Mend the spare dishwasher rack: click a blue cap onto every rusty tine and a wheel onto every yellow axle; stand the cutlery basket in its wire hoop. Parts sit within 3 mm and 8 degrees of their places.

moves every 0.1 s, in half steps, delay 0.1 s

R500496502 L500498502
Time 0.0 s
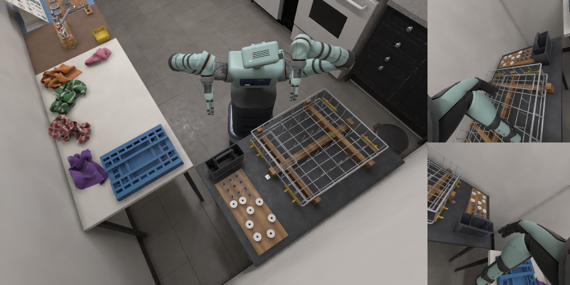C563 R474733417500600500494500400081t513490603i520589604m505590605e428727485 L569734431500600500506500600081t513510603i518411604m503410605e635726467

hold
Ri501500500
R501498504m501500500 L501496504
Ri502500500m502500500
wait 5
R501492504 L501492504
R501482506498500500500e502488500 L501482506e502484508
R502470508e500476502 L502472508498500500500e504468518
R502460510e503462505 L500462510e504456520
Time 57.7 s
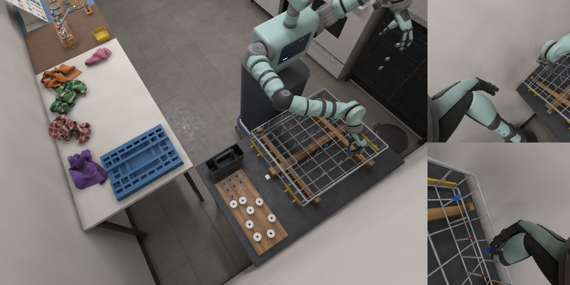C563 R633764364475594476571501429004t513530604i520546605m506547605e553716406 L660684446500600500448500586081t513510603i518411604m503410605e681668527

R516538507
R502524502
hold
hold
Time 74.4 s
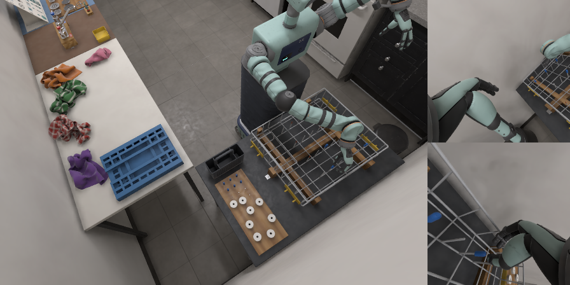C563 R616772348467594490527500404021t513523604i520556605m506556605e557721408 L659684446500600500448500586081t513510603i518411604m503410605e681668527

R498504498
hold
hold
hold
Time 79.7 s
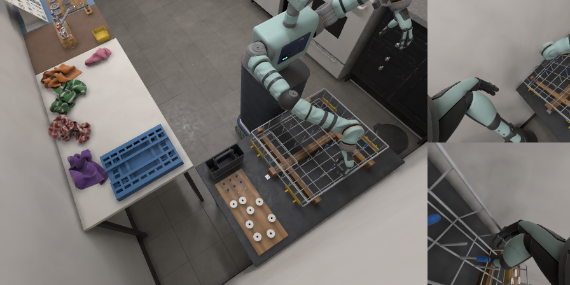C563 R618776347466594490527500404018t508525603i520556606m505556605e561724410 L660684447500600500448500586081t513510603i518411604m503410605e681668527

Rt507497501
Rt509497502
Rt510497502
R491522496t510497502
R491516496t511497502
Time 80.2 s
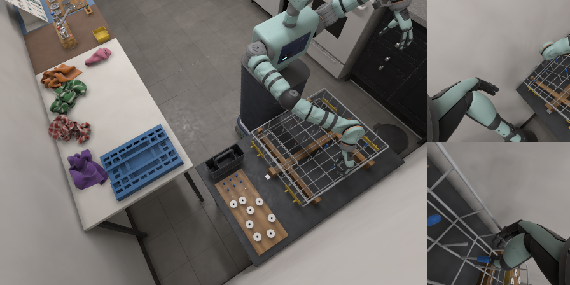C563 R618776346466594491527500404019t508525603i520556606m505556605e562724410 L660684447500600500448500586081t513510603i518411604m503410605e681668527

R491494496t512496502
R483472495
R457452498498502498500t508496501
R427444502498504498500t497500500
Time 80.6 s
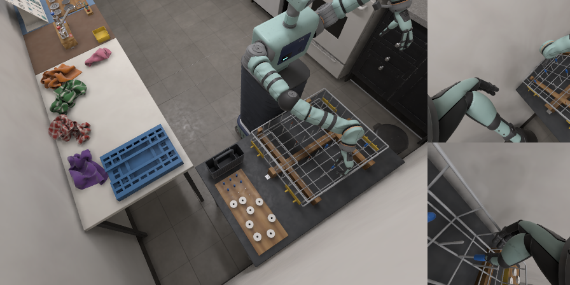C563 R616774345466594491527501404022t518522605i520556605m505556605e559722408 L660685445500600500448500586081t513510603i518411604m503410605e681668527

R401460505500506498500t494502499
R389478504502508500500t493502499e400476481
R386488500502508500500e400474491
R387490498502508500500e405484496
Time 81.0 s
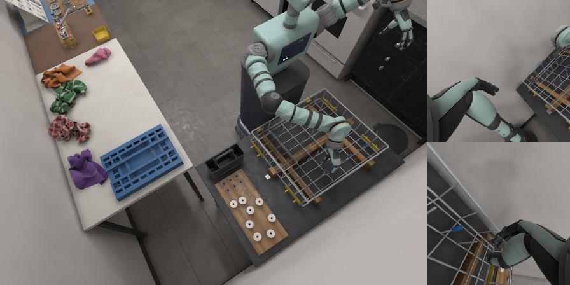C563 R597766345467594491523499403021t515523605i520556605m505556605e538715403 L659684446500600500448500586081t513510603i518411604m503410605e681668527

R387490498502508502500e407486504
R385492498500508502500
R386494500500508500500
R386500502502508500500
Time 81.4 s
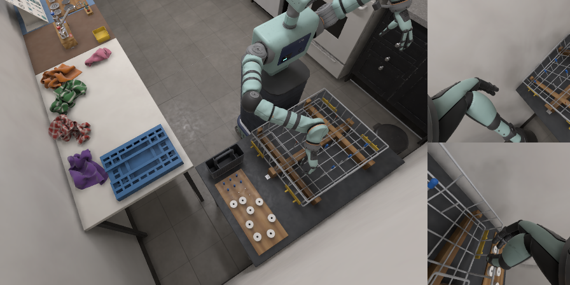C563 R573764344466594493518499402020t513523604i520556605m505556605e516711403 L659684446500600500448500586081t513510603i518411604m503410605e681668527

R388508500502508500500
R390516500500508502500
R394524499500508502500
R396532500500508500500
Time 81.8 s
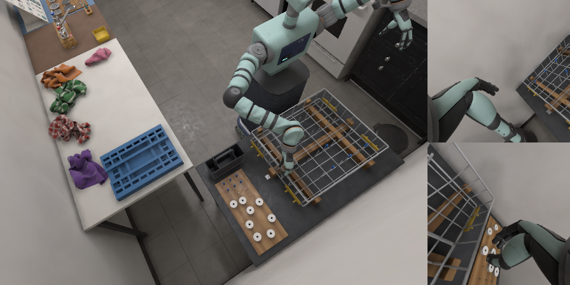C563 R548767344466594495513499401020t513523604i520556605m505556605e497710409 L659684446500600500448500586081t513510603i518411604m503410605e681668527

R398540500500506500500
R400544501500506500500
R400546501500508500500
R406548500500508500500
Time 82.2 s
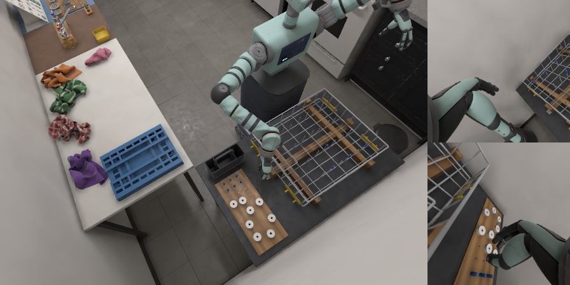C563 R525776344466594497508499400020t513523604i520556605m505556605e485711416 L659684446500600500448500586081t513510603i518411604m503410605e681668527

R418552500500506500500
R435554501500506500500
R464550503e503512495
R488542502
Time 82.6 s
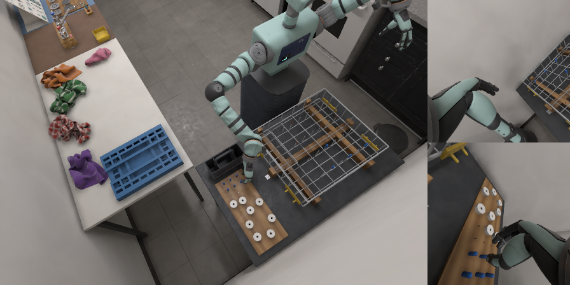C563 R507788343466594499502500400020t513523604i520556605m505556605e479714420 L659684446500600500448500586081t513510603i518411604m503410605e681668527

R498520502
hold
hold
hold
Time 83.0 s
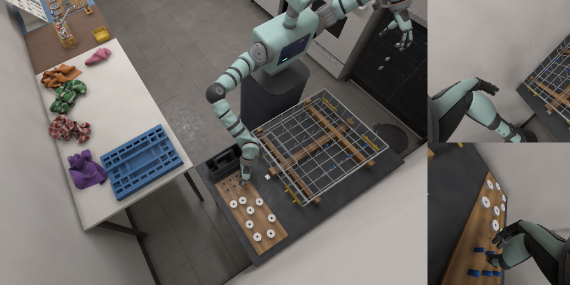C563 R505794343466594499502500400020t513523604i520556605m505556605e480715419 L659684446500600500448500586081t513510603i518411604m503410605e681668527

hold
hold
R504496501
R504496501
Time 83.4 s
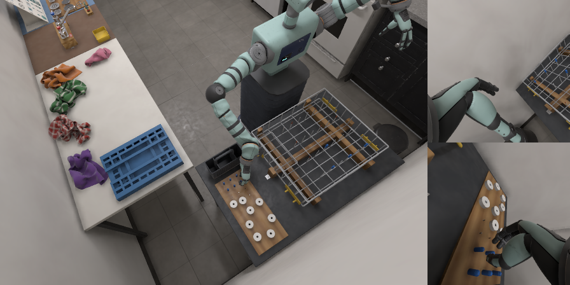C563 R505794343466594499502500400020t513523604i520556605m505556605e480715419 L659684446500600500448500586081t513510603i518411604m503410605e681668527

hold
hold
R501504504
R499514504
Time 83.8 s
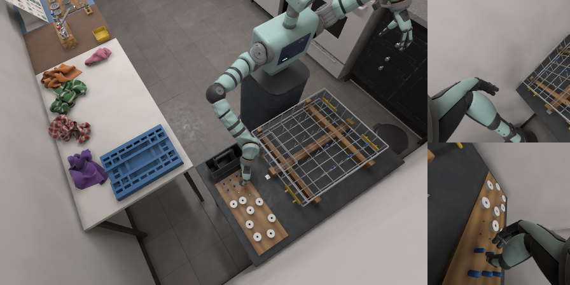C563 R506794343466594499502500400020t513523604i520556605m505556605e480715419 L659684446500600500448500586081t513510603i518411604m503410605e681668527

R499520504
R501522504
R501522504
R500518502t500502500i500497500m500497500
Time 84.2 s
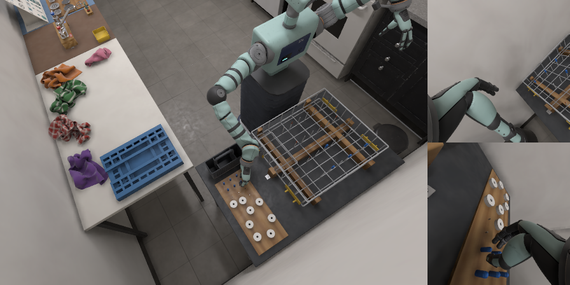C563 R505799344466594499502500400020t513523604i520556605m505556605e481717418 L659684446500600500448500586081t513510603i518411604m503410605e681668527

R500510502t500504500i500494500m500495500
R501504504t500504500m500495500
R501500504t500504500i500494500m500495500
Rt500504500i500495500m500495500
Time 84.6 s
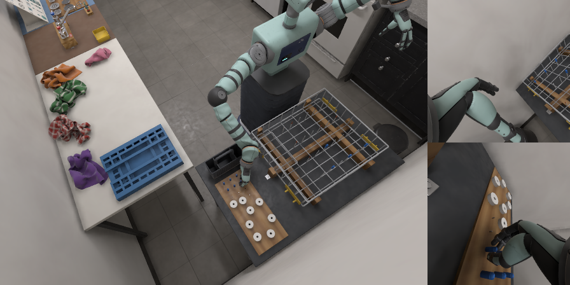C563 R505802344466594499502500400011t513527604i520550606m505550605e482719417 L659684446500600500448500586081t513510603i518411604m503410605e681668527

Rt500504500i500497500
Rt500504500
Rt500502499i499497499m500498499
R500496502t500503499
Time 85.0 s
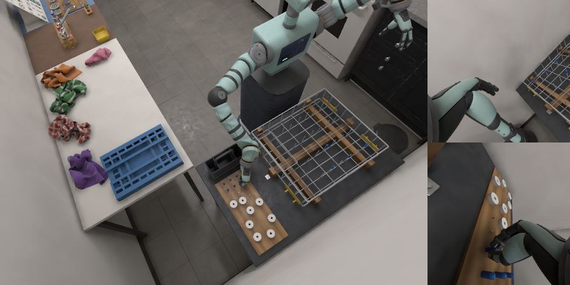C563 R505802344466594499502500400006t513530605i520547606m505548606e482719417 L659684446500600500448500586081t513510603i518411604m503410605e681668527

R500492502t500504499i499495499m500497499
R500474502i500497499
R505450505
R522434510
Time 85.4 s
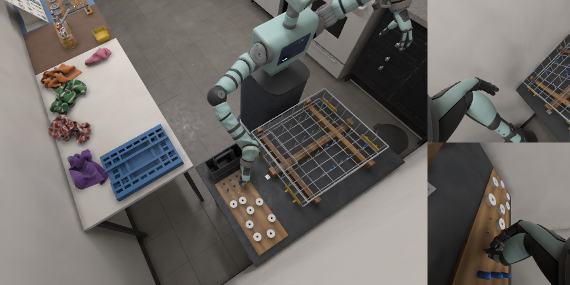C563 R506799343466594499502500400004t513530604i520545605m505547605e481718417 L659684446500600500448500586081t513510603i518411604m503410605e681668527

R544424514
R565428518
R580434521
R586438522
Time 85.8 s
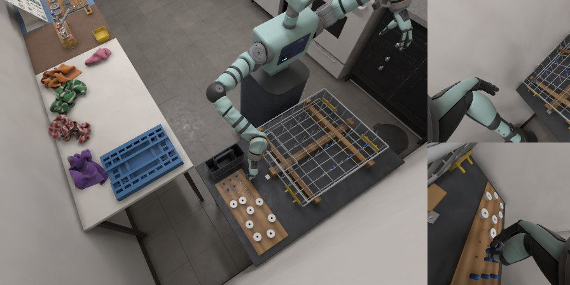C563 R516784346466594499502499400003t513530604i520545605m505547605e481713419 L659684446500600500448500586081t513510603i518411604m503410605e681668527

R586440524e538484476
R586438524
R587438526
R587442526
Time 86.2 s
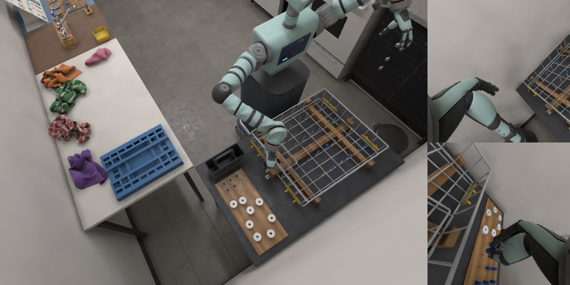C563 R535771351466594499502499400003t513530604i520545605m505547605e487710415 L659684446500600500448500586081t513510603i518411604m503410605e681668527

R591444525500500502500
R595454524
R597466526
R599480527
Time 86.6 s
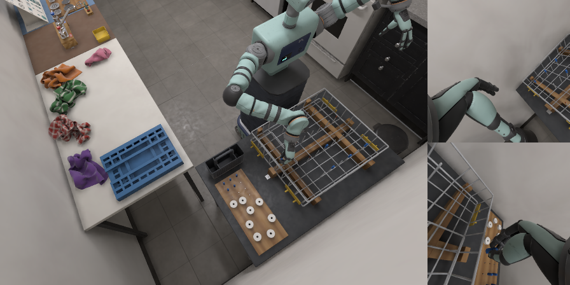C563 R555761356465594499502500400003t513530604i520545605m505547605e499707409 L659684446500600500448500586081t513510603i518411604m503410605e681668527

R600492529
R600504529
R599514527
R588524523
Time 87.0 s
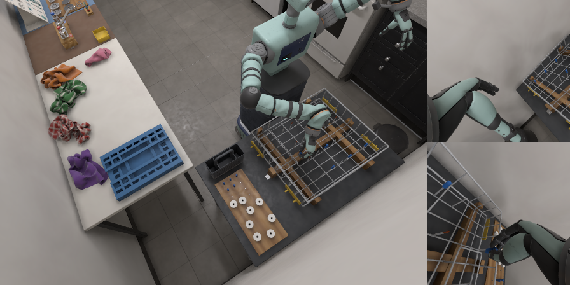C563 R578761362465594499502500400003t513530604i520545605m505547605e518706404 L659684446500600500448500586081t513510603i518411604m503410605e681668527

R573532520
R544538514
R516538507
R501524504
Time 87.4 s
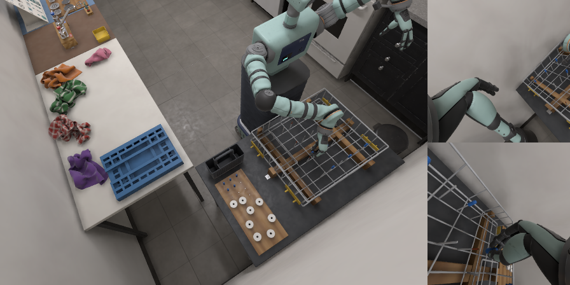C563 R591769365465594499502500400003t513530604i520545605m505547605e533710403 L660684446500600500448500586081t513510603i518411604m503410605e681668527

hold
hold
hold
hold
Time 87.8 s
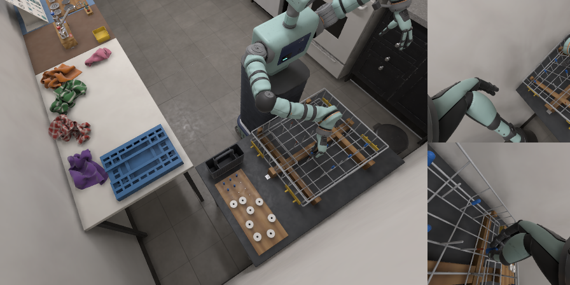C563 R591771365465594499502500400003t513530604i520545605m505547605e533712403 L659684446500600500448500586081t513510603i518411604m503410605e681668527

hold
hold
R496498501
hold
hold
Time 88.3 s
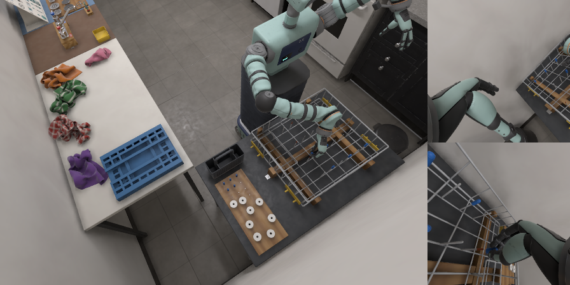C563 R591771365465594499502500400003t513530604i520545605m505547605e533712402 L659684446500600500448500586081t513510603i518411604m503410605e681668527

hold
R504496501
R506496501
R505498503
R500502502
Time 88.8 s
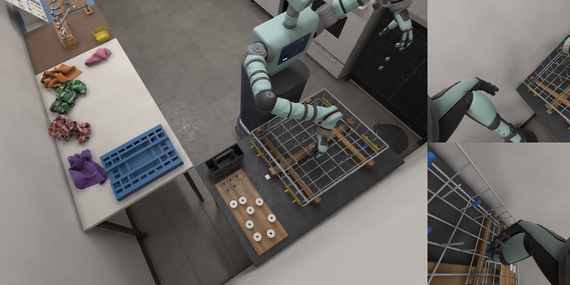C563 R592771365465594499502500400003t513530604i520545605m505547605e534713403 L659684446500600500448500586081t513510603i518411604m503410605e681668527

R498510502i499499500m500497498
R498516502
R498520502
R496520501m500498500
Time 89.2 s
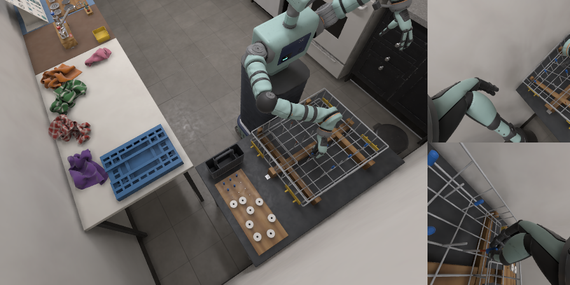C563 R592774365465594499502500400003t513530604i520545605m505546605e535714402 L659684446500600500448500586081t513510603i518411604m503410605e681668527

R496516501t500501500i500499500m500499500
R498512502t500499500i500501500m500501500
R498506502t500498500i500502500m500501500
Rt500498500i500503500m500502500
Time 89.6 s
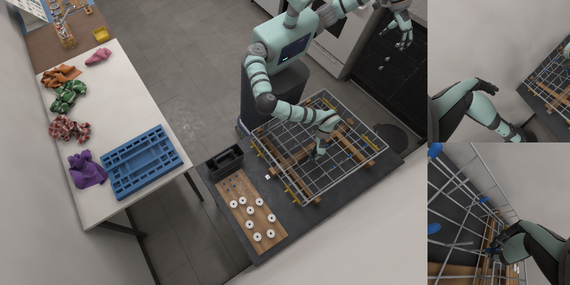C563 R592778365465594499502500400004t513529605i520546606m506547606e535716402 L659684446500600500448500586081t513510603i518411604m503410605e681668527

Rt500497500i500503500m500502500
Rt500495500i500507500m500507500
R498482502t500495500i500508500m500507500
R498468502
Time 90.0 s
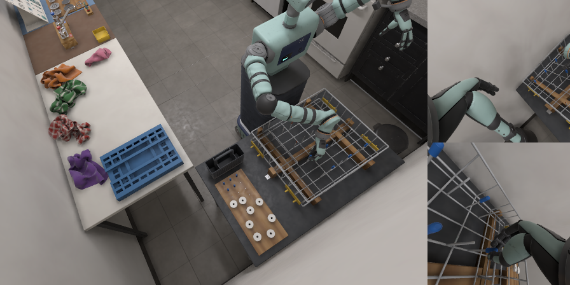C563 R592778365465594499502500400011t513526605i520549606m506550605e535716402 L659684446500600500448500586081t513510603i518411604m503410605e681668527

R499466496
R498472488
R496484480
R496494478
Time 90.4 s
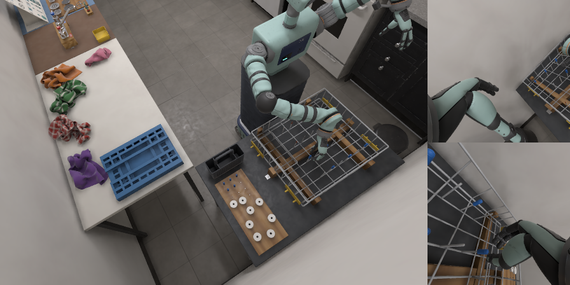C563 R592772363465594499502500400020t513523605i520556606m506555606e534714402 L659684446500600500448500586081t513510603i518411604m503410605e681668527

R497500486
R500504498
hold
hold
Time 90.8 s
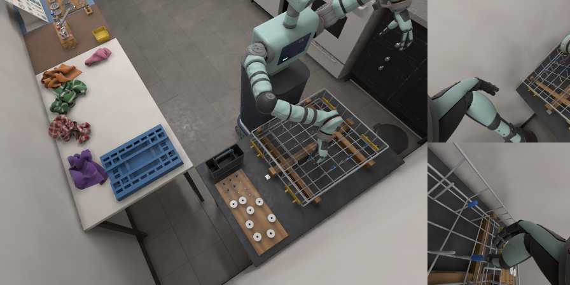C563 R591773360465594499502500400021t513523605i520556606m506556606e535715402 L659684446500600500448500586081t513510603i518411604m503410605e681668527

hold
hold
R498504500
R498512500
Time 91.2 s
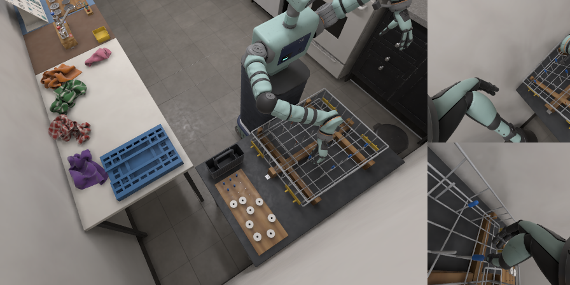C563 R591773360465594499502500400021t513523605i520556606m506556606e535715402 L659684446500600500448500586081t513510603i518411604m503410605e681668527

R498514502
R498514502
R498516502t501500500
R496522501t502500500
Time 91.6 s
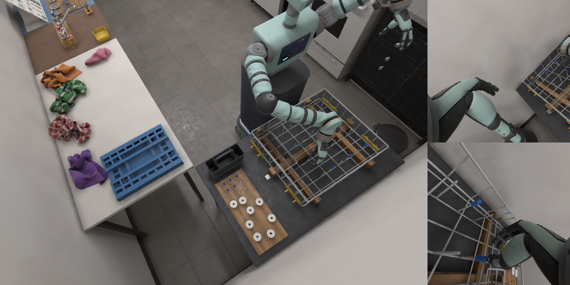C563 R592775360465594499502500400020t511523604i520556606m506556606e535716402 L659684446500600500448500586081t513510603i518411604m503410605e681668527

R494524499
R493524497t505499501
R491524498t507498502
Rt509497502
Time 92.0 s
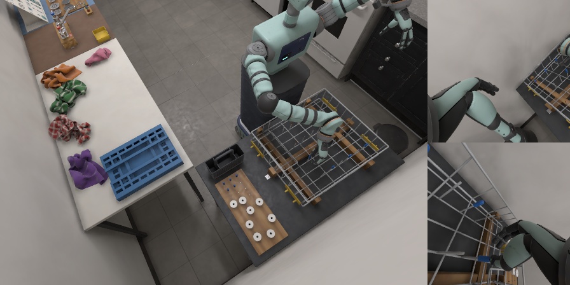C563 R593776361465594499502500400018t507525603i520556606m506556606e536717402 L660684447500600500448500586081t513510603i518411604m503410605e681668527

Rt511497502
Rt512496502
R489520496t513496502
R489500496t514495502
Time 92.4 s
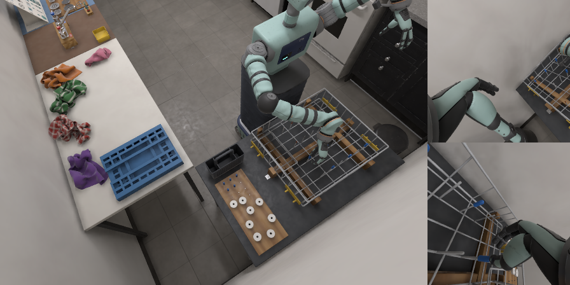C563 R592776361465594500502500400018t508525603i520556606m506556606e536717402 L660684447500600500448500586081t513510603i518411604m503410605e681668526

R485476497t514496502
R464456493500502498500t512496502
R439442490498504498500t499500500
R416452488498506500500t493502500
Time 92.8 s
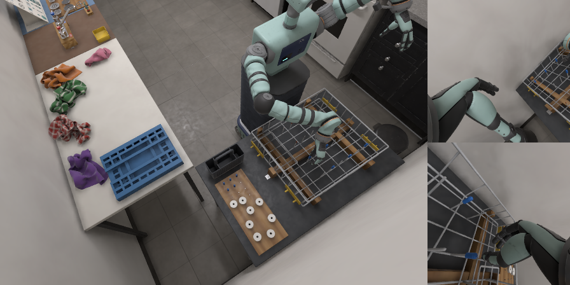C563 R587770358465594500501501400023t522520606i520556606m506556606e532714402 L660685445500600500448500586081t513510603i518411604m503410605e681668527

R399470483500508500500t492503499e424476509
R394484478500508500500t494502499e425488511
R393492474500508500500e424496515
R393502474500508502500
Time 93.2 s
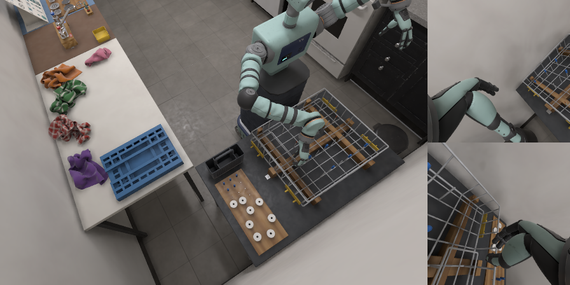C563 R565765354466594501496500400020t513523605i520556606m506556606e515709404 L659684446500600500448500586081t513510603i518411604m503410605e681668527

R395508476500508502500
R398518478500510500500
R398524480500510500500
R400530481500508500500
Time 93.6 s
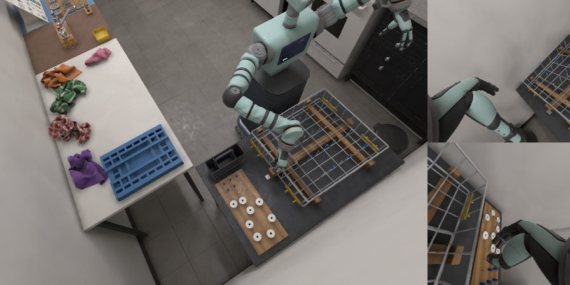C563 R542768348466594504489500401020t512523605i520556606m506556606e499709409 L659684446500600500448500586081t513510603i518411604m503410605e681668527

R402536481500508500500
R402538479500508500500
R402538479500508500500
R402538479498508500500
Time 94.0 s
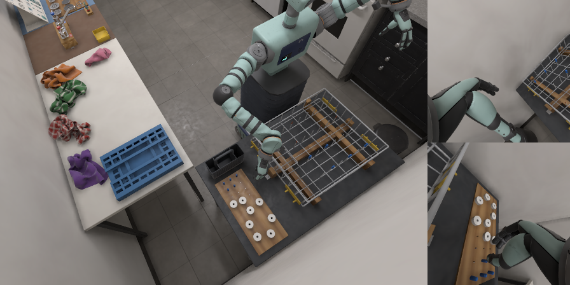C563 R520776343467594507483501401020t512523604i520556606m506556606e488712414 L659684446500600500448500586081t513510603i518411604m503410605e681668527

R404538480498508500500
R415542484500508500500
R430544487500506500500
R460546494e505516493
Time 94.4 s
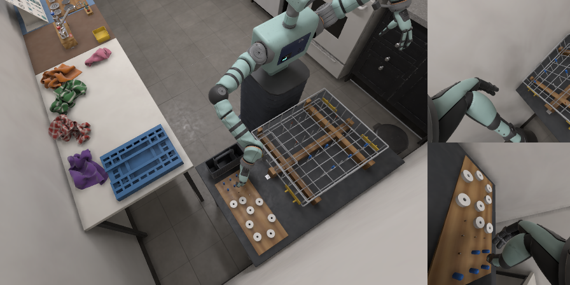C563 R500786339467594509477501403020t512523604i520556606m506556606e483715416 L659684446500600500448500586081t513510603i518411604m503410605e681668527

R485542499
R496524501
hold
hold
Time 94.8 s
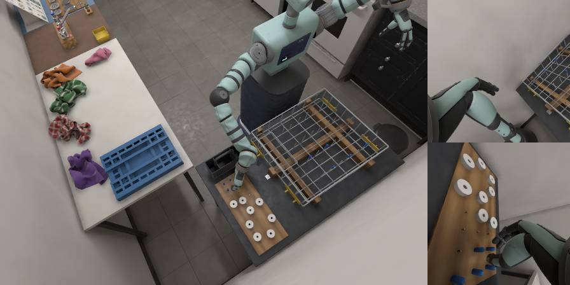C563 R496794338467594509476501403020t512523604i520556606m506556606e484718415 L659684446500600500448500586081t513510603i518411604m503410605e681668527

hold
hold
R503496504
R503500504
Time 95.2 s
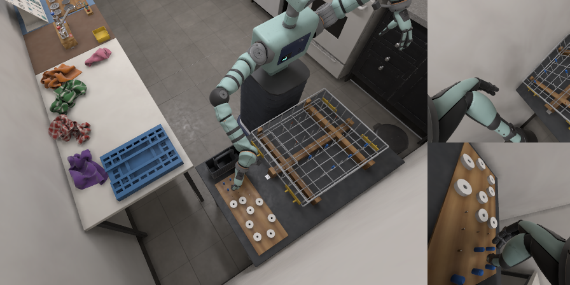C563 R496794338467594509476501403020t512523604i520556606m506556606e484718416 L659684446500600500448500586081t513510603i518411604m503410605e681668527

R503508504
R503514504
R503520504
R501522504
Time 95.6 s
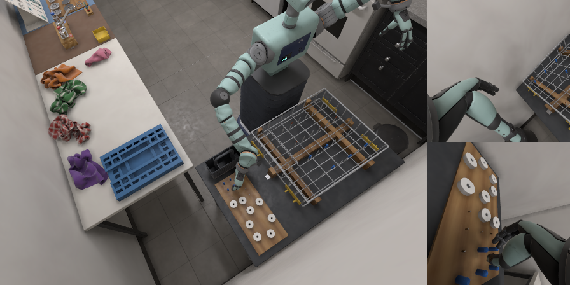C563 R497797338467594509477501403020t512523604i520556606m506556606e484719415 L659684446500600500448500586081t513510603i518411604m503410605e681668527

R501520504
R500514502t500505500i500494500m500494500
R500508502
Rt500505500i500494500m500494500
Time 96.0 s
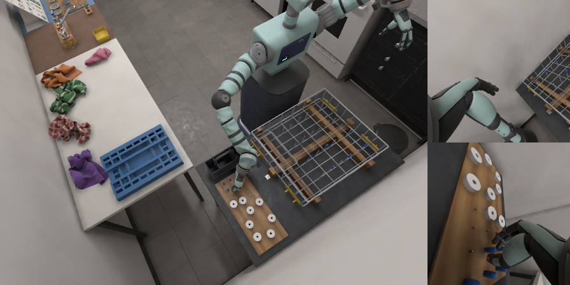C563 R497802338467594509476501403016t512525605i520554606m506553606e486722414 L659684446500600500448500586081t513510603i518411604m503410605e681668527

Rt500505500i500494500m500495500
R501496504t500503500i500497500m500498500
Rt500504499i499497499m500497499
Rt500504499i499498499
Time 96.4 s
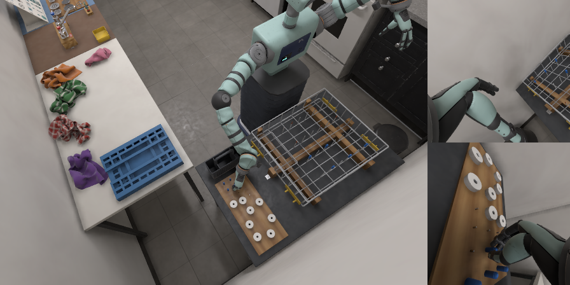C563 R497802338467594509477501403006t513530605i520548606m506548606e486722414 L659684446500600500448500586081t513510603i518411604m503410605e681668527

Rt500504499i500497499m499496499
hold
hold
Rt500504499
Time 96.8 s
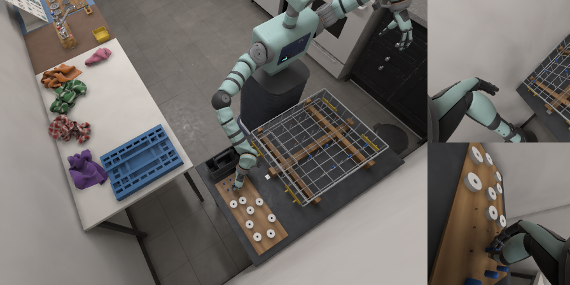C563 R497802338467594509476501403004t513530605i520546605m505547606e486722414 L659684446500600500448500586081t513510603i518411604m503410605e681668527

R503494504
hold
R501496504
hold
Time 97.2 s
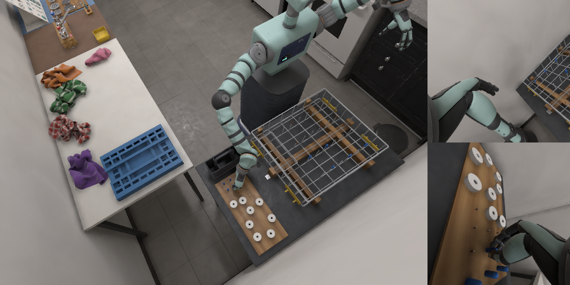C563 R497802338467594509477501403004t513530605i520546605m505547606e486722414 L659684446500600500448500586081t513510603i518411604m503410605e681668527

hold
R501472504
R505448505
R522430510498498500500
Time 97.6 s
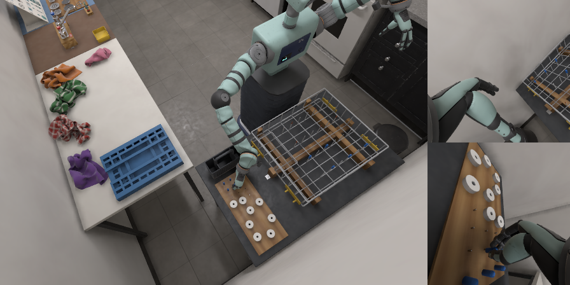C563 R497799338467594509476501403003t513530605i520546605m505547606e485721414 L659684446500600500448500586081t513510603i518411604m503410605e681668527

R542422518500496500500
R560424525500494502500
R577432529500492500500
R584436532500490500500
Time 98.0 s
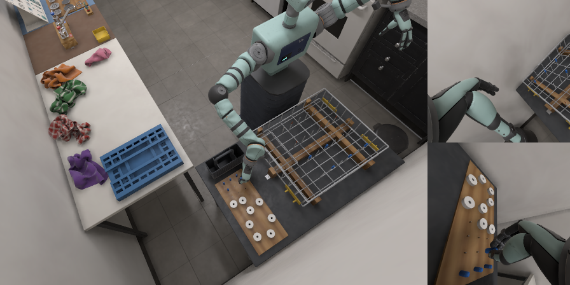C563 R508783342466594506480500402003t513531604i520546605m505547606e483714417 L659684446500600500448500586081t513510603i518411604m503410605e681668527

R584434532500490500500
R584438534502492500500e522478489
R587442536502492500500e528478486
R589450539500490500500
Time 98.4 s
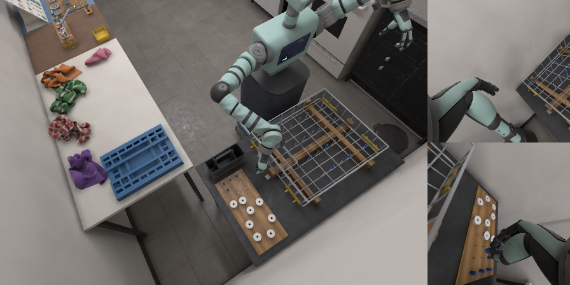C563 R526770349466594504487500401003t513531604i520546605m505547606e486710416 L659684446500600500448500586081t513510603i518411604m503410605e681668527

R592458541500490500500
R594470542500492500500
R597478546500492500500
R597488548500490500500
